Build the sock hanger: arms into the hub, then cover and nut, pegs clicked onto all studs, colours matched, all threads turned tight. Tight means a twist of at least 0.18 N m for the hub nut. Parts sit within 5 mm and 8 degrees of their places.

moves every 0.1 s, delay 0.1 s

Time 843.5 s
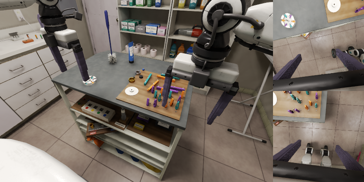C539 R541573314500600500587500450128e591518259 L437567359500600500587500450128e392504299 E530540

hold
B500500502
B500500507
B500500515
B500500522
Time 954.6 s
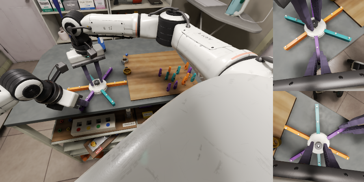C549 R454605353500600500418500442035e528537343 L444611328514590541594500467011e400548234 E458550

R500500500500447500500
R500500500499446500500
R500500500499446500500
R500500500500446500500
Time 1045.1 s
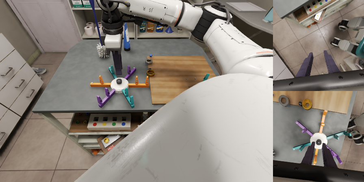C549 R486587354500600500502500400027e559535346 L420570256500600500594500467040e384521192 E458550

R552502501499498499500
R552501501499498499500
R552501500
R552501500500498499500
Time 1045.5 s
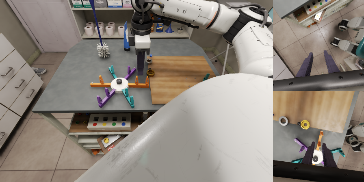C549 R509588354499600500505500400027e582535339 L420570256501600500594500467040e384521192 E458550

R551501500
R551501501499498499500e539499470
R551501501e537499468
R551501501500498500500e535496465
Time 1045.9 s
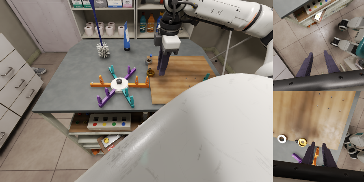C549 R532588355500600500508500400027e601532327 L420569256501600500594500467040e384521192 E458550

R552501501500498500500e531495464
R552502500
R551502500500498499500
R551501500
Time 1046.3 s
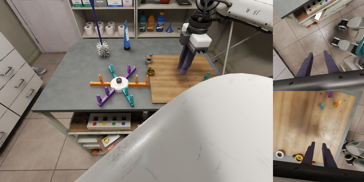C549 R555587355499600500511500401027e615530310 L420568256500600500594500467040e384520192 E458550

R552501501500498499500
R552501501
R552501501500498500500e510501472
R551502501500498500500
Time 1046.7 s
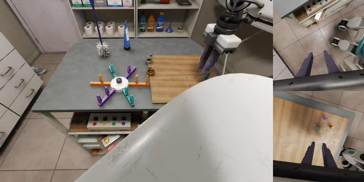C549 R578588355500600500513500401027e623528295 L420568256500600500594500467040e384520192 E458550

R548505500500498499500
R543510500
R528517501500499499500
R513524500e501504496
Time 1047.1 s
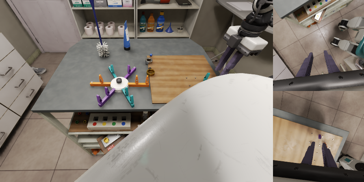C549 R599591355499600500516500401027e626528285 L420569256500600500594500467040e384520192 E458550

R503524500
R500519500
R499511500
hold
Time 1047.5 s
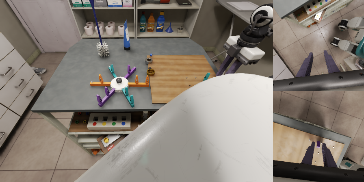C549 R603600355500600500517500401027e626529284 L420569256500600500594500467040e384520192 E458550

hold
hold
R500500500500500500473
hold
hold
